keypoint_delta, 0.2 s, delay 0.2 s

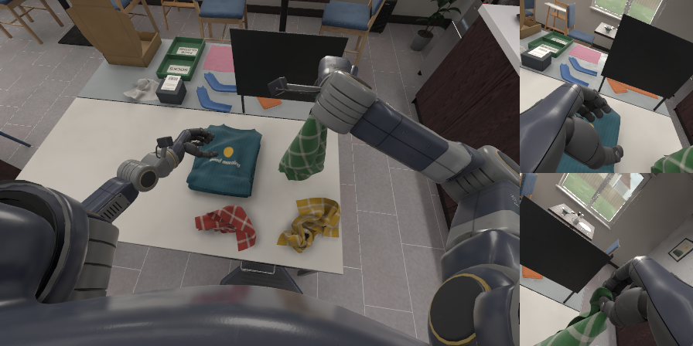R 148 371 419, 10 92 39, 21 -40 89, 0, tips 15 46 121, 20 58 125, 4 57 124, -13 54 122, -28 56 109. L -151 561 397, 79 57 25, 30 0 -95, 52, tips 15 -13 124, 21 -80 126, 4 -80 125, -12 -81 122, -28 -83 110. Base. Head 8 62. Camera 1681, 0 88 47, 100 0 0

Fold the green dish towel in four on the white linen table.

R492475499511498499516498497t503510495i500490496m500498499r500501500l500500500 L500500500501500496498500504t500500500i500500500m500501500r500500500l500501500 B500500500
